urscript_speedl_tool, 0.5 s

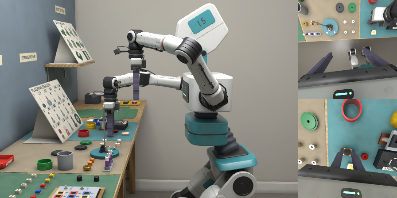R -194 458 1798, 0 100 0, 10 0 100, 33. L -57 233 1604, 0 100 0, -5 0 100, 128. Base. Camera 476, 0 15 99, 100 0 0

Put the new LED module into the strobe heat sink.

speedl(in_tool([0.000, 0.000, -0.029, 0.00, 0.00, 0.00]), a=5) # right
rq_move(159) # right
speedl(in_tool([0.000, 0.000, 0.000, 0.00, 0.00, 0.00]), a=5) # left
rq_move(0) # left
set_base([0.000, 0.000, 0.000])
